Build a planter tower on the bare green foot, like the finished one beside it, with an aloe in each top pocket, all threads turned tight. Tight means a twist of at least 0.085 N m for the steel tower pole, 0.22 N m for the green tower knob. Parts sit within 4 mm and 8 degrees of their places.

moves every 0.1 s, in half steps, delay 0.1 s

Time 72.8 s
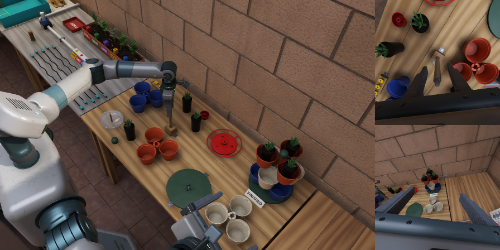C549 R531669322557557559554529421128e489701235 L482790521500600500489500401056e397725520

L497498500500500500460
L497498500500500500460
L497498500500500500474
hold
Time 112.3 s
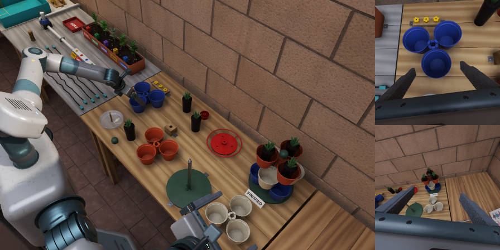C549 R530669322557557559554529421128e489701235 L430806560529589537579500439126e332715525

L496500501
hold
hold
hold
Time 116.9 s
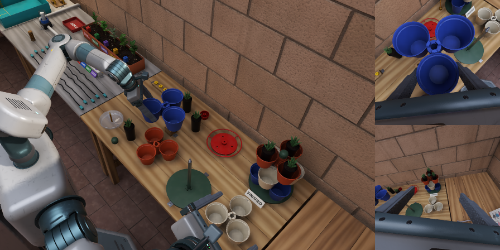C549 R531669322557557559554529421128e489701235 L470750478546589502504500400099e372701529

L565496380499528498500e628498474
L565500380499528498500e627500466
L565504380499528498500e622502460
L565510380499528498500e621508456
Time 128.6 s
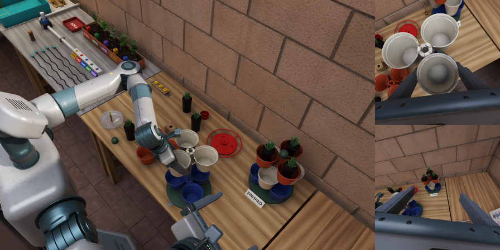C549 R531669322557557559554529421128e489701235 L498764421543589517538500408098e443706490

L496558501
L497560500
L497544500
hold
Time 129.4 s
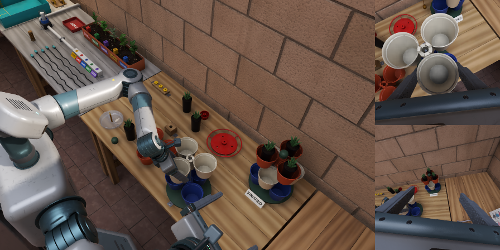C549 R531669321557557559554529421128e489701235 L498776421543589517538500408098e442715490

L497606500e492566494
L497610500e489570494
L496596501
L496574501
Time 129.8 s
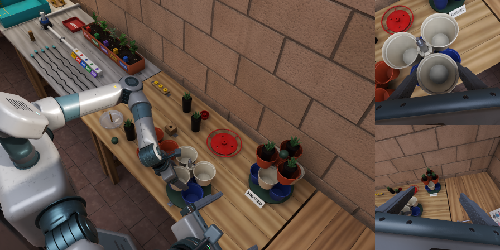C549 R531669322557557559554529421128e489701235 L498795421543589517538500408098e441727489

L496542501
hold
hold
L497500500
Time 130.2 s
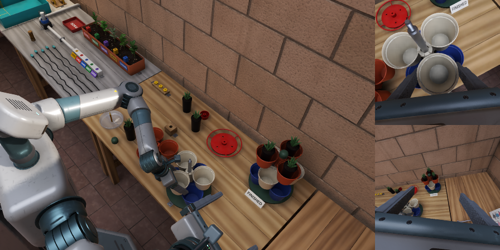C549 R531669321557557559554529421128e489701235 L498800421543589518538500408098e440730489

hold
L497500500500500500530
hold
L497500500
hold
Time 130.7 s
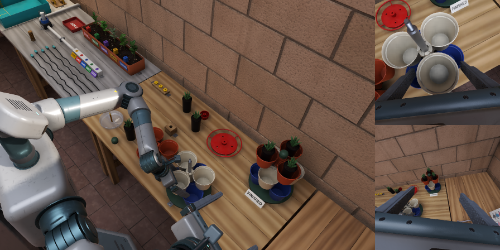C549 R531669322557557559554529421128e489701235 L498801421543589518538500408128e440730488

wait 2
L482468494
L465438490498498501500
L440412491498492501500e508458506
L421412500498486501500e505458509
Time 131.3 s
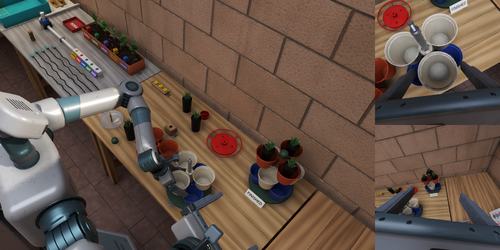C549 R531669322557557559554529421128e489701235 L496796421543589518538500408128e440728489

L406434529498478501500e491450526
L399464558498474504500e473452542
L403494587498470504500e449472560
L408514598500470506500e431498570
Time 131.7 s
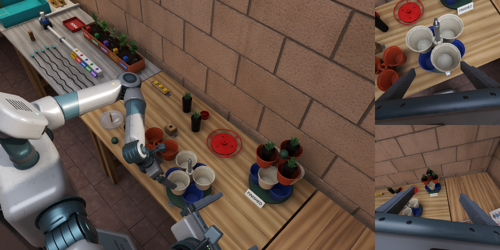C549 R531669321557557560554529421128e489701235 L479784426539589522550499414128e436719496

L416532605498472504500e412516576
L424542605498472504500e404524573
L433552606498472504500e396528569
L439556606498472504500e394528561
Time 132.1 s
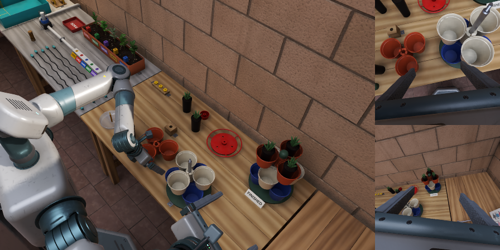C549 R531669322557557560554529421128e489701235 L466788442534590526563499422128e424721507

L442562604498472504500e391526557
L445562601498474504500e392524549
L453556589498476501500e405514540
L462544572498482501500e423512527
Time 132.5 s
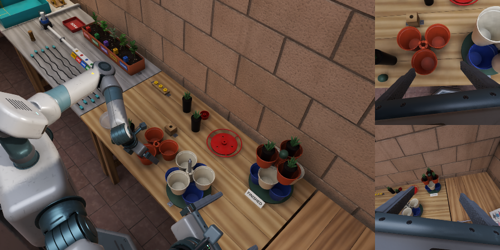C549 R531669322557557560554529421128e489701235 L456799460526592530576500435128e404726517

L477526544500488500500e455506515
hold
L497502505
hold
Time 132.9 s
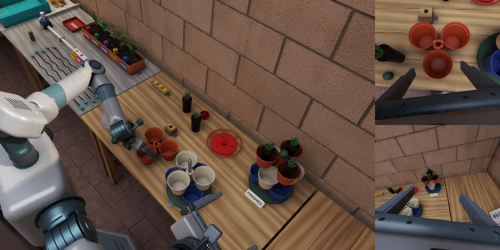C549 R530669322557557559554529421128e489701235 L451805470523592532581500441128e394728521

hold
L505524509
L512548516
L515570524
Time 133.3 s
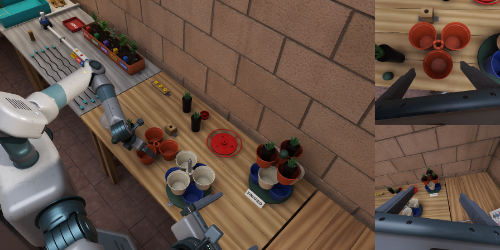C549 R531669321557557559554529421128e489701235 L452808471523592532581500442128e393730520

L517572525e492530494
L514564522e496522495
L512550516e499518496
L506528510
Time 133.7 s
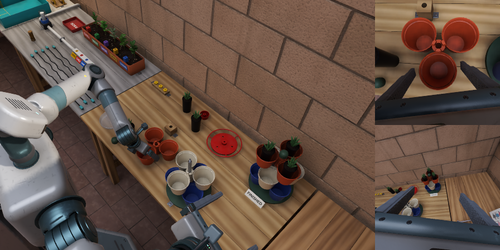C549 R531669322557557559554529421128e489701235 L455820475523592532581500442128e392734519

hold
hold
L497500500500500500461
hold
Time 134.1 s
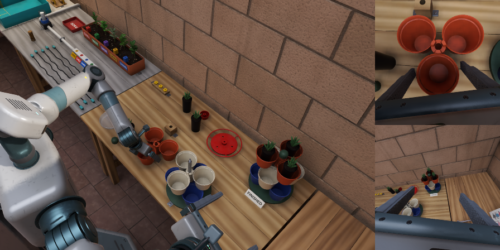C549 R531669321557557559554529421128e489701235 L456823476523592532581500441128e392735519

hold
hold
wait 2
L500466500500502500500
L502432499500506500500
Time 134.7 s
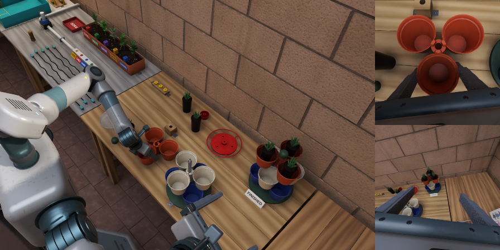C549 R531669322557557559554529421128e489701235 L456823476523592532581500441098e392735519

L510398496500514500500e503434519
L515384495500522500500e503422519
L520376493502528499500e503412519
L522374492502530499500
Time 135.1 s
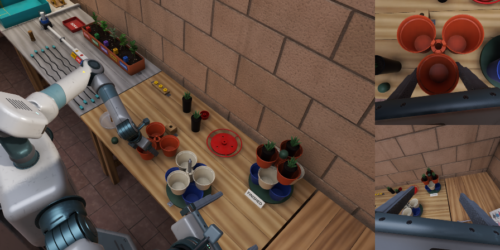C549 R531669322557557559554529421128e489701235 L458805475526592529575500434098e392722523

L525374489500532500500
L524376485500532500500
L525378481500534500500e502414506
L526378475500534497500e504414502
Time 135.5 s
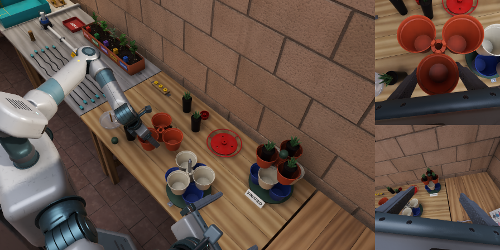C549 R531669322557557559554529421128e489701235 L462786473530592525562500422098e392711524

L528380468499534498500e507416496
L528382459499532498500e516424491
L529388451500532500500e527426485
L532390443502534499500
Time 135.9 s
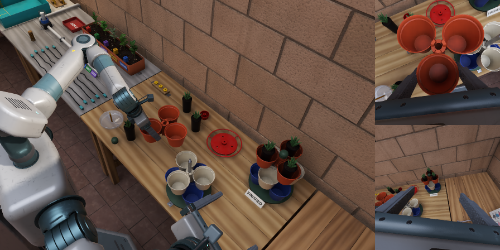C549 R530669322557557559554529421128e489701235 L467765468535592517545500410098e393696524

L539404435502536499500
L546420425499538498500
L558452420499540498500
L570484418499542498500e575492461
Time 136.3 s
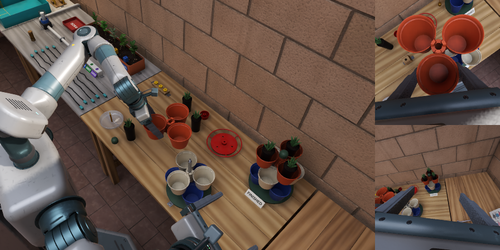C549 R531669321557557559554529421128e489701235 L474747456538592510524500403098e401684520

L574518420499542498500
L575540424499538498500
L565550438500532497500
L550546454500524497500
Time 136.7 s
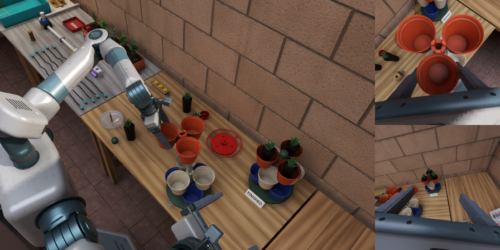C549 R531669321557557559554529421128e489701235 L489749440539592498496500400098e418687512

L527530474500514497500
hold
L499502498
hold
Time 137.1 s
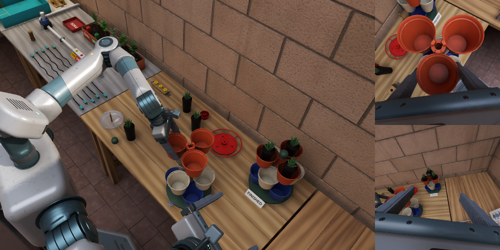C549 R531669322557557559554529421128e489701235 L495755436539592495487500401098e421690510

L498498501
L498500501
L498514501500500500500
L496530501501500502500
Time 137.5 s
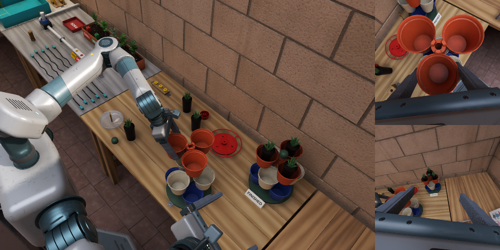C549 R531669321557557559554529421128e489701235 L495755436539592495487500401098e421691510

L496544501e509522495
L496552501
L497558500
L497562500
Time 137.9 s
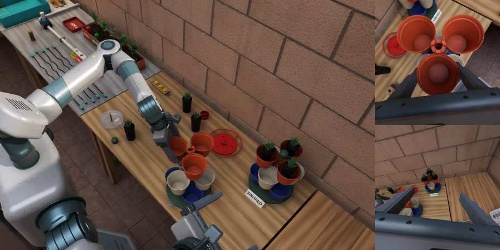C549 R531669322557557559554529421128e489701235 L495762436538592496487501401098e422694509

L497570500
L497574500
L496574501e502546499
L497562500e502536499
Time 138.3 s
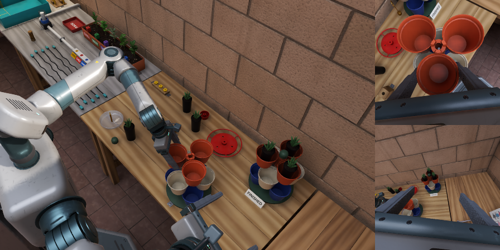C549 R531669322557557559554529421128e489701235 L495774436538592496487501401098e423703509

L496538501e502524496
Le500514500
L496502501
hold
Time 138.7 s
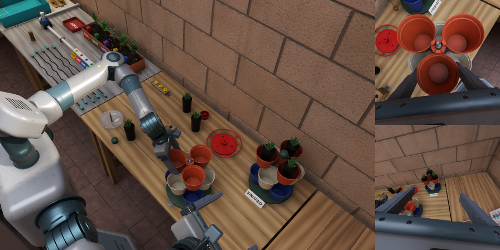C549 R530669322557557559554529421128e489701235 L495782436539592495487500401098e423708509

hold
L497502500500500500531
hold
hold
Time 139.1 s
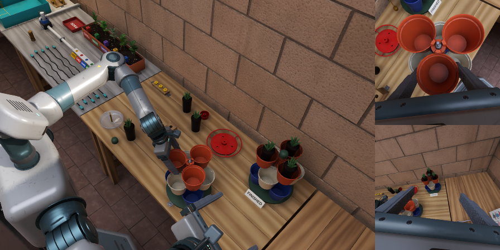C549 R531669321557557559554529421128e489701235 L495783436538592495487500401099e423708509

hold
hold
hold
L484466503
L468436506501498502495e486452512
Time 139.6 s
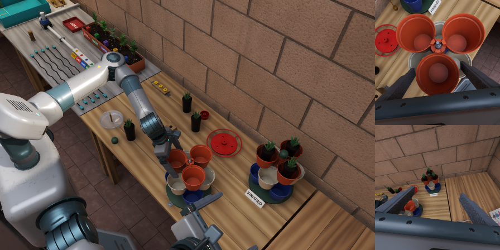C549 R531669321557557559554529421128e489701235 L495783436538592495487500401128e423708509

L448412516500492503500e473434518
L431412528500486506492e463432521
L414440551501480510500e444450533
L403470568501474513493
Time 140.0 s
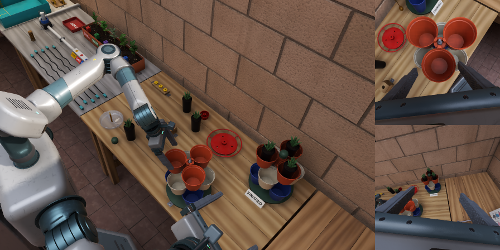C549 R531669321557557560554529421128e489701235 L487770438537593497491500400115e418698512

L396498582499470514500
L396512588499470514493
L397518589499470514500e399502542
L397520586498470513493
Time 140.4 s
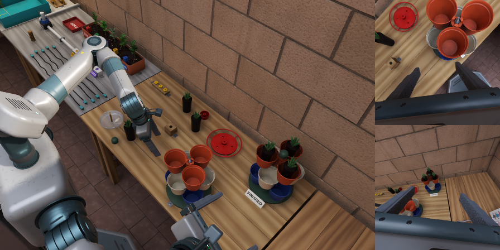C549 R531669322557557560554529421128e489701235 L468768453529596503510500401101e398696522

L399524585498470513500
L400530584498472513495
L402538582498472513500e383520524
L404544581498470513496e384520519
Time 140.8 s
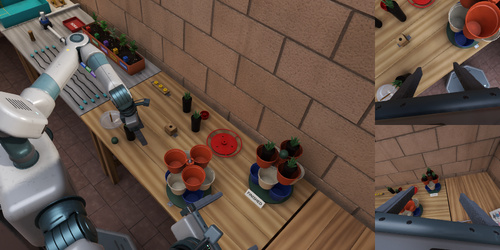C549 R531669321557557560554529421128e489701235 L452772466522597506526500404089e382698527

Re501498502 L404550578498470513500e386520512
L407556576495470512497e388522505
L410564573495470512500
L411570569495470512500
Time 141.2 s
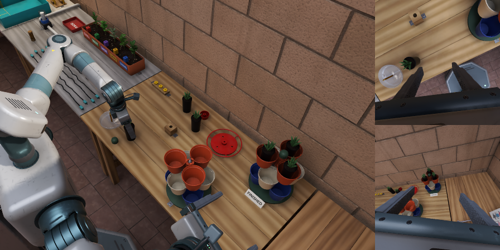C549 R530669322557557560554529421128e489701235 L436781481514599506543500410082e361702529

L415574566495470512500
L418578564495470510500
L421582561494472508500
L425584557494472508500
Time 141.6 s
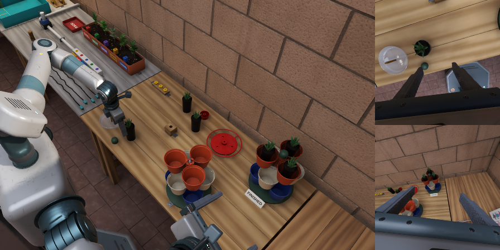C549 R530669322557557559554529421128e489701235 L419796494505600504561500421082e339708527

L436574548494476508500
L449562536495480507500
L470538521
L487516509
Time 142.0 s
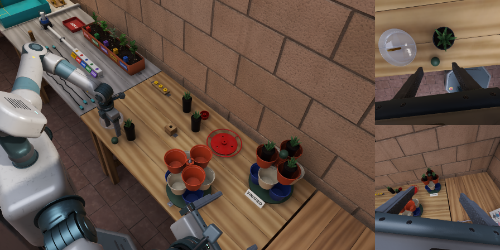C549 R530669322557557559554529421128e489701235 L408809502500600500572500431082e332711525

L496502501500498500500
hold
hold
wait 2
L500498500
